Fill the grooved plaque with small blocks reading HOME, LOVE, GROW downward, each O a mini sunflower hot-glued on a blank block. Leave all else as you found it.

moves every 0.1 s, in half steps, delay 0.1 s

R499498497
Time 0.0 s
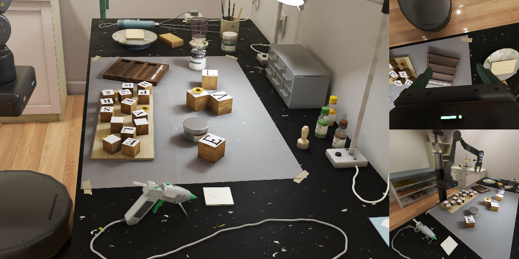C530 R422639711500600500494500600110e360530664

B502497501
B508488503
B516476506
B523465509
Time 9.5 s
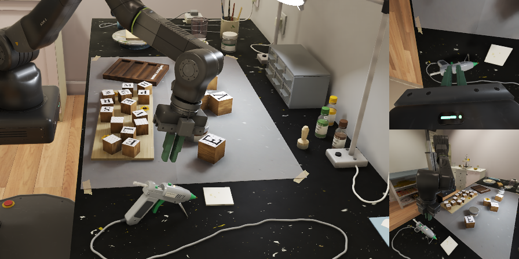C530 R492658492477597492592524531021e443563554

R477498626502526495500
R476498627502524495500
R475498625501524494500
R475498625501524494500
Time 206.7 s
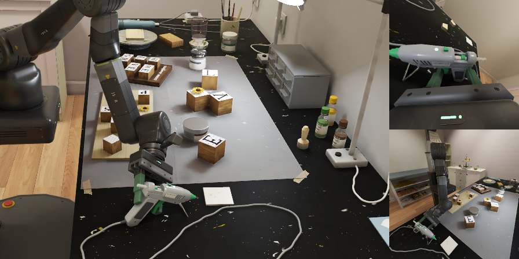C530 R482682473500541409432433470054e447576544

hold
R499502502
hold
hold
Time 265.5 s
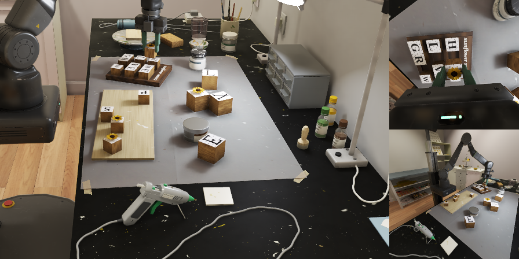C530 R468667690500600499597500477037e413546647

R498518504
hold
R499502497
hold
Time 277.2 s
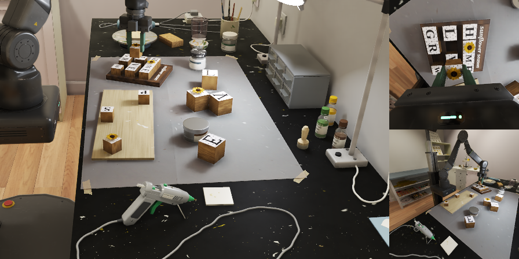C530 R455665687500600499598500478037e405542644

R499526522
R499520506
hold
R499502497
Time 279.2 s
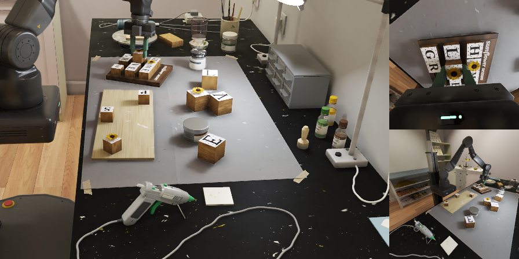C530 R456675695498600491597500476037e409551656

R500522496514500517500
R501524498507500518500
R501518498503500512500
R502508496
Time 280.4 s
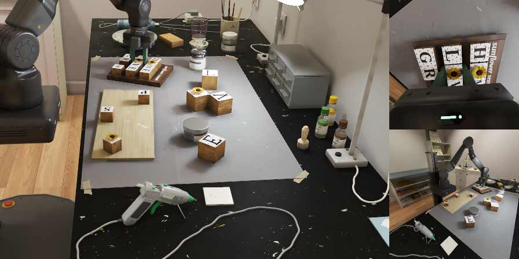C530 R456684694500600500597500476037e412553657

hold
R498498499
hold
hold
hold
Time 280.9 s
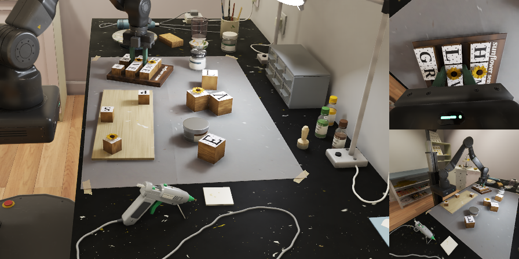C530 R456684694500600500597500476037e412553657

hold
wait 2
R499490497
R499478497
R499462497
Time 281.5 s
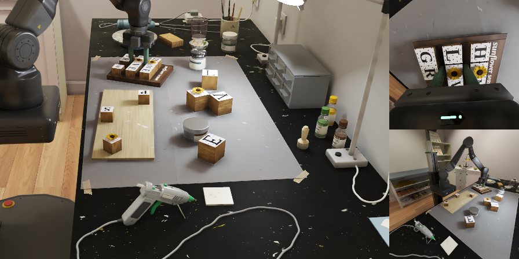C530 R456683694500600500597500476046e411552657

R499452497
R498448490
R497450477500502500500
R498468446500504500500
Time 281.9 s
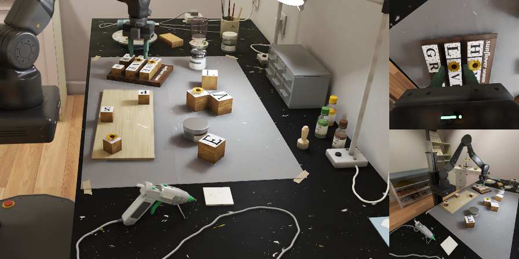C530 R456674694500600500597500476046e408548652

R498488416500508500500
R498496392500510500500
R496498380500510500500
R494498375500510500500
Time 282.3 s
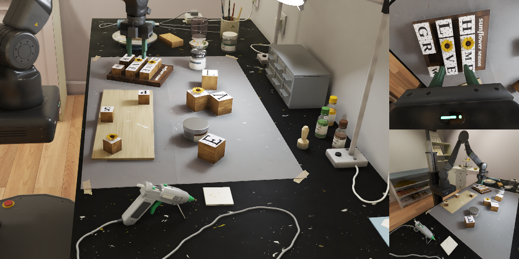C530 R455670677500600500596500471046e407541641

R495498373500512500500
R495498373498512499500
R494500375498510499500
R496500376498510499500
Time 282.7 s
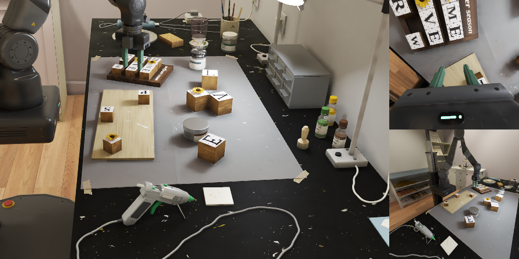C530 R454670650500600500593500463046e406535628

R497500374500510500500
R497498374500510500500
R496498376498512499500
R496500376497512501500
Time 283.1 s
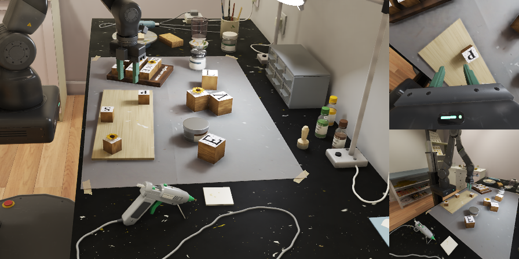C530 R454670623500600501590500456046e406532615

R497500374497510501500
R497498374498510499500
R496498376498510499500
R496500376498510499500
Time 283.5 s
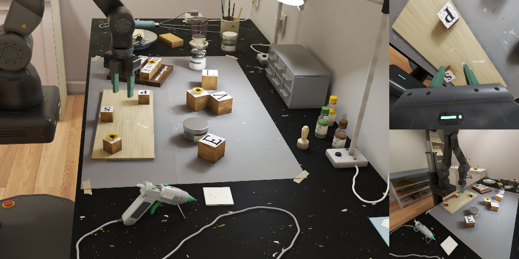C530 R452670596500600501586501448046e407531603

R499500375498512499500
R499500375497512501500
R499500375497510501500
R498508385498508499500
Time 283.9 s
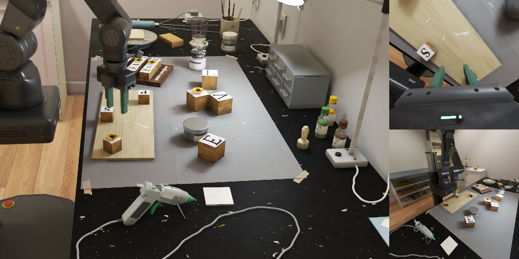C530 R451670569500600501581501441046e410532591

R497514403498508499500
R501512435497506501500
R502506466
R501502487
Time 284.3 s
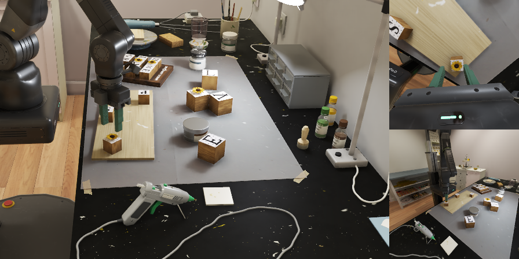C530 R451672548500600501577501436046e414535580

hold
hold
hold
hold
hold
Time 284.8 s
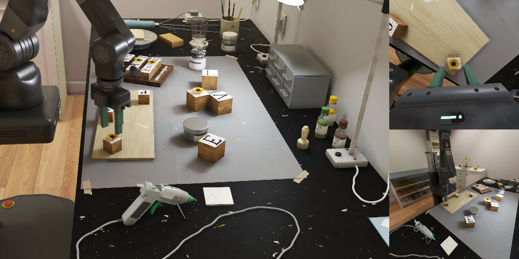C530 R451672547500600500577500436046e414535579

R499500502
R498500504
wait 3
R499512502
R500526500
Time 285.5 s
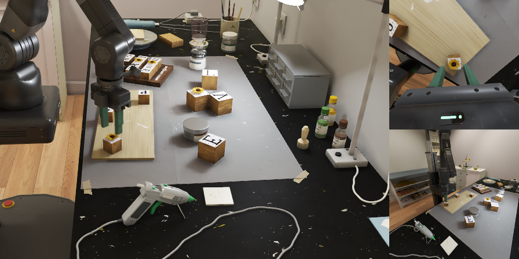C530 R451673547500600500577500436046e415535579

R498540499
R497546501
R499538502
R499524502
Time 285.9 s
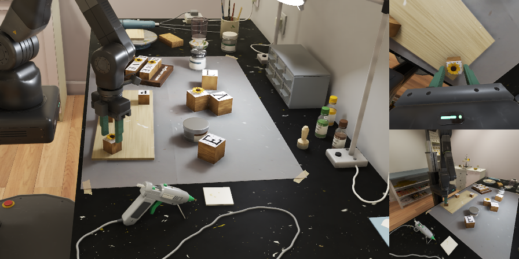C530 R451681547500600500577500436046e422539576

R499512502
hold
hold
R498498499500500500485
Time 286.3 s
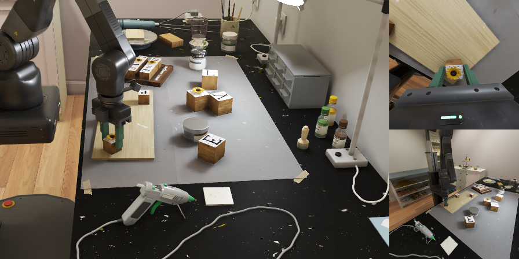C530 R451684547500600500577500436046e425541575

hold
hold
hold
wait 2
R499486502500500500490
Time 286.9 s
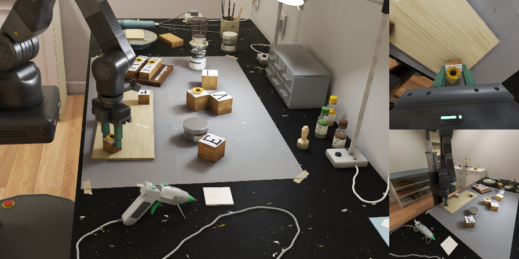C530 R451684547500600500577500436037e425541575

R499470502
R499450502
R498438504
R498432510
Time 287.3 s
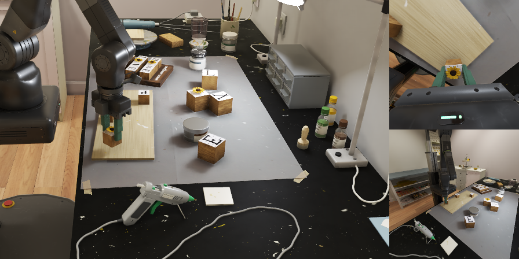C530 R451676547500600500577500436037e420538577

R496434524500498500500
R493456556500494500500
R492480588500492500500
R492494612500490500500
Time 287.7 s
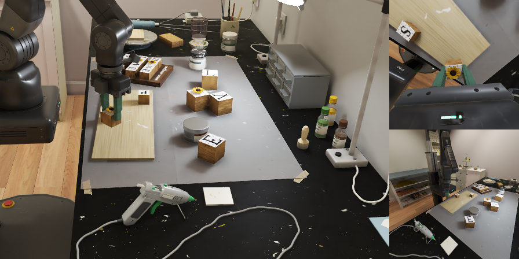C530 R450665556500600500579500438037e407531585

R489498624500490500500
R487500628501488498500
R489500629503488499500
R488500630502488501500
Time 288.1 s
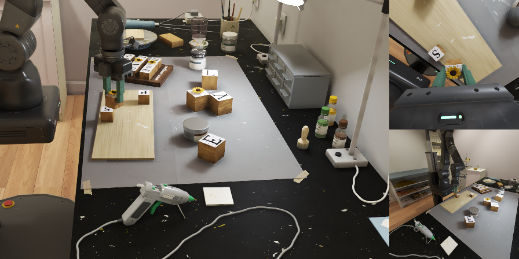C530 R448665582500600499584499445037e401529596

R489502629502488501500
R489500629503488499500
R489500629503488499500
R489500629502488501500
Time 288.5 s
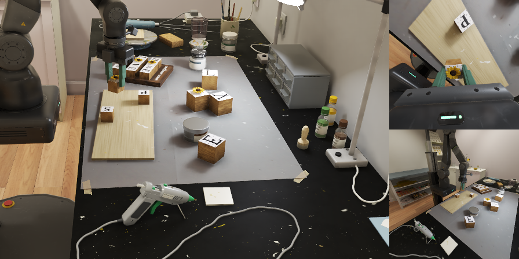C530 R446665610500600499588499453037e397528606

R489500629502490501500
R489500629502490501500
R491500629502488501500
R491500629504488502500
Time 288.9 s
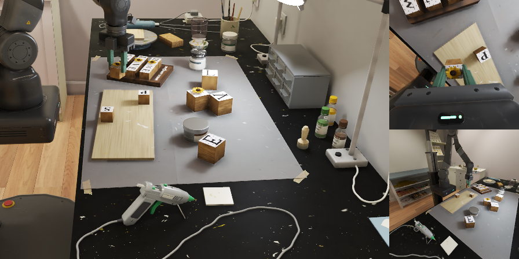C530 R444665638500600499592499460037e396529617

R489500629502488501500
R491500629503488499500
R491500629503488499500
R490500622502490501500
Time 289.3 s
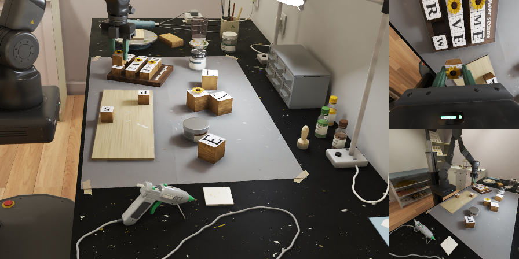C530 R441665666500600499595499469037e396533629

R490504611502490501500
R495516581502492501500
R497526547
R500524520502498501500
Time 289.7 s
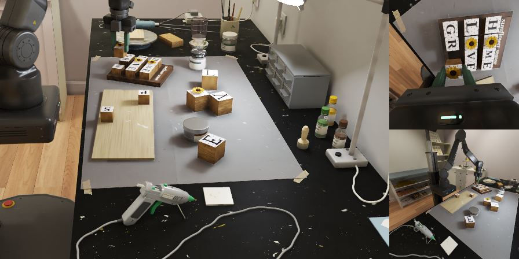C530 R440667687500600499597500475037e397538642

R500518504
hold
R499502497
R499500497
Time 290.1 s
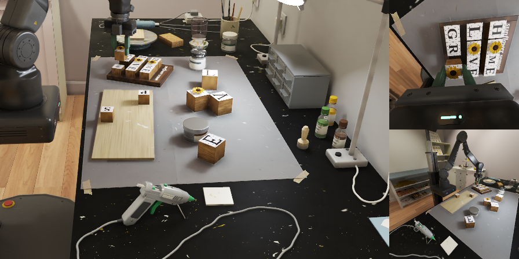C530 R440671688500600500597500476037e398540646

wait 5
R500498496
hold
hold
hold
R502514501486500502500
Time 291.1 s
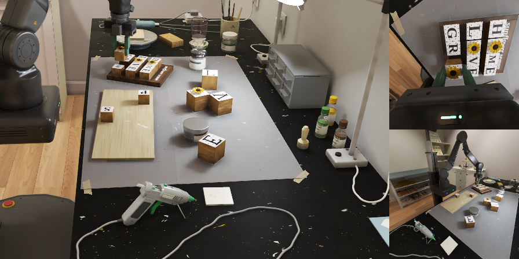C530 R440671688500600500597500476037e398540646

R505526502472500505500
R506520507478500506500
R503508508495500502500
R500506500515500496500
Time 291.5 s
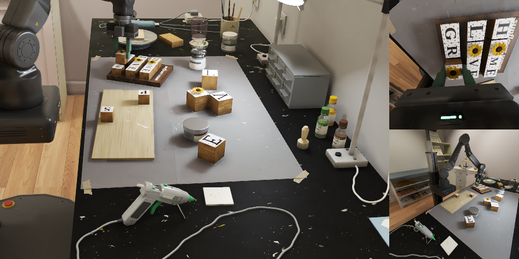C530 R441675689497599486597500476037e401546653

R498510495528500495500
R499518493524502504500
R501524494512500516500
R501524498505500518500
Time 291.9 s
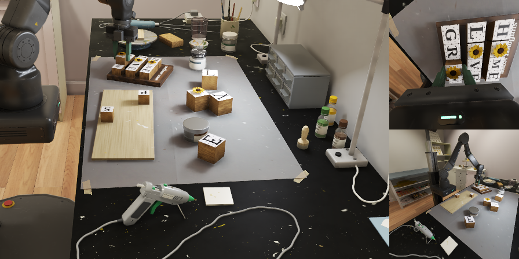C530 R441677689497600500597503475037e402544650

R501518498505500513500
R503508497503500508500
R504504495500500500500
R502504496496500485500
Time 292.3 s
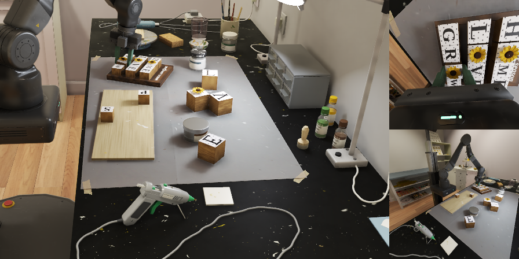C530 R441681688487599504596514476037e408547652

R499508497492500473500
R496510500494500480500
R496508500
R499504497501500498500
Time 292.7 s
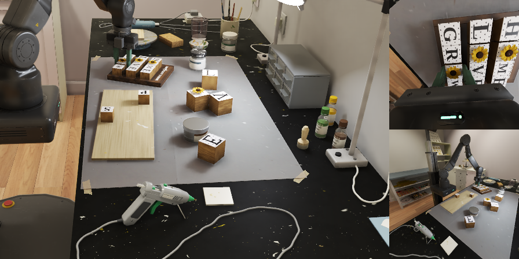C530 R441683688499600500597501476037e404547654

R499500497501500498510
R499498497500500500509
hold
hold
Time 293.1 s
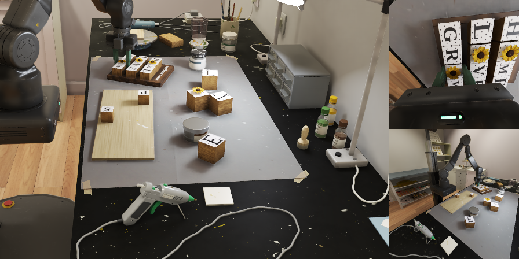C530 R441684688500600500597500476037e403547655

hold
hold
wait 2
R498480499
R497458497
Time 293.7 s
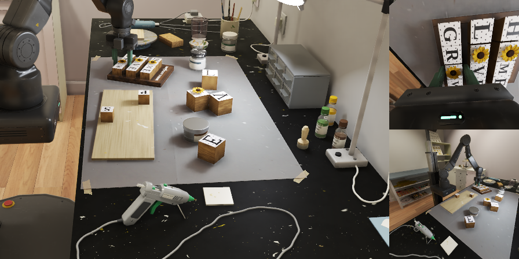C530 R441684688500600500597500476046e404547655

R489436486
R480422471
R468422458
R461430450
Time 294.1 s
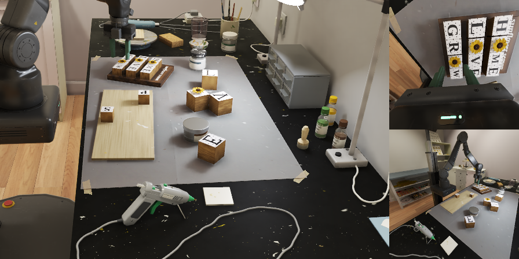C530 R439671686500600500597500476046e398540645

R468448459
R479468473
R491484485
R497492492
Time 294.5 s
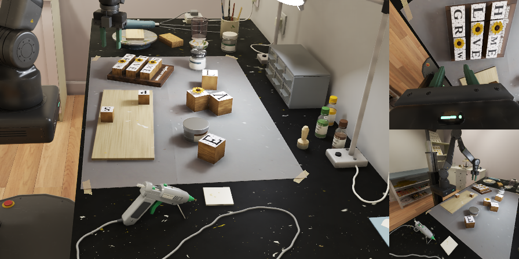C530 R432660677500600500597500476046e390532632

hold
R499498497
hold
hold
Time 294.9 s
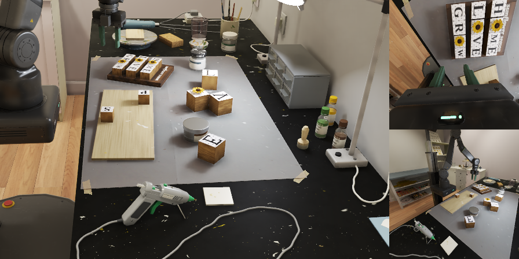C530 R432659676500600500597500476046e389532631

hold
hold
hold
hold
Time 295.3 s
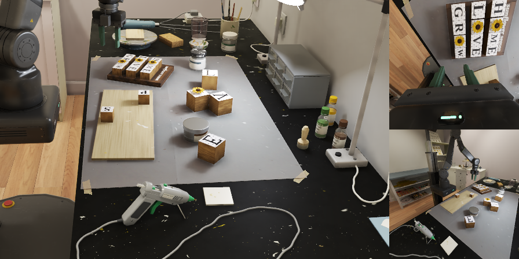C530 R432659676500600500597500476046e389532631

hold
hold
hold
hold
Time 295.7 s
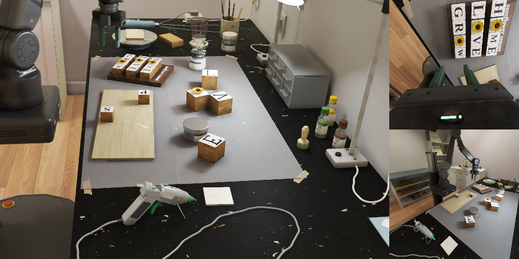C530 R432659676500600500597500476046e389532631

done
